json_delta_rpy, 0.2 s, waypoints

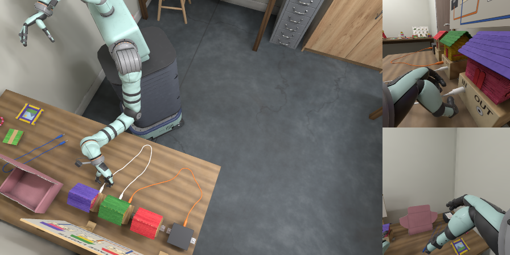R 355 69 442, 20 75 -63, 96 -4 26, 81, tips 13 -10 103, 18 89 104, 3 90 105. L 413 612 41, 51 47 -72, 67 -74 -1, 17, tips 14 -19 90, 14 -60 92, 5 -37 65. Base. Camera 134 970 1210, -18 -34 -92, -89 46 0

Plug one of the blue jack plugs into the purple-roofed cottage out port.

{"right": {"position": {"x": -0.2, "y": -0.3, "z": 0.1}, "rotation": {"roll": 0.0, "pitch": -0.1, "yaw": 0.0}}, "left": {"position": {"x": -15.9, "y": -17.0, "z": 23.4}, "rotation": {"roll": 0.2, "pitch": 0.0, "yaw": -0.8}, "thumb": {"thumb_x": 0.1, "thumb_y": 0.7, "thumb_z": 0.3}, "index": {"index_x": 0.1, "index_y": 0.0, "index_z": -0.1}, "middle": {"middle_x": 0.4, "middle_y": 0.2, "middle_z": -1.3}}}
